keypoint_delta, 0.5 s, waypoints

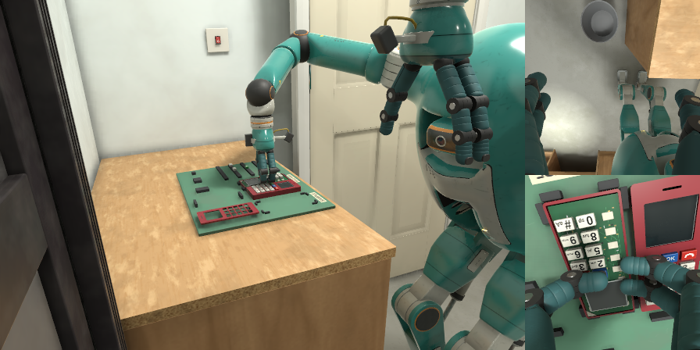R -11 335 892, 0 100 -5, 22 -5 -97, 11, tips 0 -13 125, 12 15 131, -12 14 130. L 199 111 435, 0 100 0, -31 0 95, 126, tips 0 75 145, 12 -74 147, -12 -74 147. Base. Camera 354, -2 33 94, 100 5 0

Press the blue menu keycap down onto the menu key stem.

R483476520501500505504499492t500494509i500500500m500500500 L499500500 B500500500
